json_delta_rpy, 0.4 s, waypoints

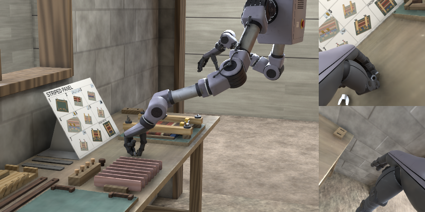R 480 -339 237, 0 0 -100, 100 0 0, 96, tips 15 -12 123, 26 105 124, 5 106 125, -16 106 122, -40 102 103. L 404 621 15, 0 0 -100, -100 -3 0, 12, tips 15 -31 125, 21 -58 126, 5 -57 126, -11 -40 66, -27 -38 60. Base. Camera -558 2257 597, 45 -87 -20, -89 -46 1

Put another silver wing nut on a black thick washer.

{"right": {"position": {"x": -0.7, "y": -0.1, "z": -0.1}, "thumb": {"thumb_x": 0.0, "thumb_y": 0.1, "thumb_z": 0.0}, "index": {"index_x": 0.0, "index_y": -0.1, "index_z": 0.0}, "ring": {"ring_x": 0.0, "ring_y": -0.1, "ring_z": 0.0}}, "left": {"position": {"x": -1.0, "y": 0.8, "z": 7.7}, "rotation": {"roll": 0.0, "pitch": 0.1, "yaw": 0.5}, "grip": 0.00, "thumb": {"thumb_x": 1.9, "thumb_y": -16.3, "thumb_z": -5.2}, "index": {"index_x": -1.0, "index_y": 7.9, "index_z": -3.2}, "middle": {"middle_x": 0.0, "middle_y": 6.9, "middle_z": -3.4}, "ring": {"ring_x": 0.0, "ring_y": 0.0, "ring_z": -4.7}, "little": {"little_x": 0.0, "little_y": 0.0, "little_z": -3.0}}}
